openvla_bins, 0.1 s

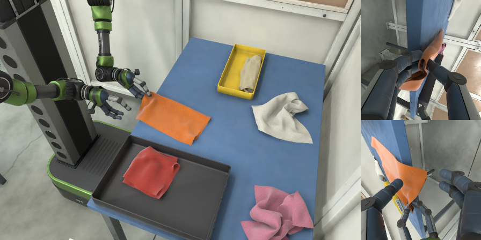R -238 -35 1202, 78 50 37, -57 34 74, 61, tips 0 -40 146, 12 39 146, -12 38 146. L -144 -109 1261, 78 62 -6, 34 -50 -79, 0, tips 0 9 146, 12 -6 148, -12 -5 147. Base. Camera 892, 0 -66 -75

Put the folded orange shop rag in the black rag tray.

128 128 128 128 128 128 123 128 128 128 128 128 128 128 128 128 125 125 127 128 128 128 0 128 128 128 128 128 128 128 128 128 128 128 128
